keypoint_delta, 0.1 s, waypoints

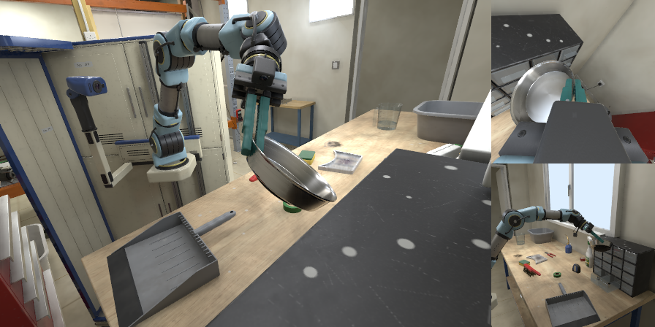R 1 110 303, -15 59 -79, -96 -28 -2, 5. Camera 457, -3 41 91, 100 8 0

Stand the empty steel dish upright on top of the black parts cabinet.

R474470489533499500540511500
